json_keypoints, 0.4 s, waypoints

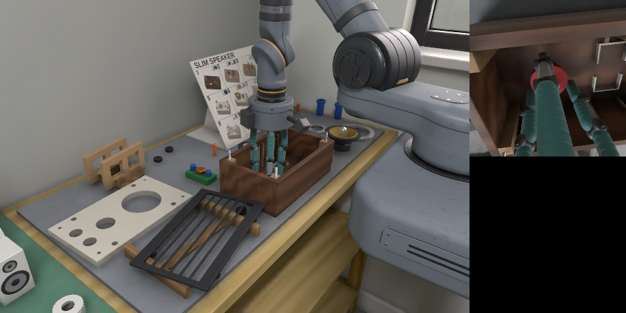R 449 -95 52, 0 0 -100, 60 -80 0, 53. Base. Camera 20 584 524, 55 -70 -47, -79 -62 0
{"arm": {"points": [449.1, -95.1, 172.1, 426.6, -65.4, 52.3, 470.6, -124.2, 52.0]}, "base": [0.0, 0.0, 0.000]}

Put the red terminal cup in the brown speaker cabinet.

{"arm": {"points": [450.1, -95.3, 161.9, 429.9, -67.5, 42.0, 469.8, -122.5, 41.8]}}
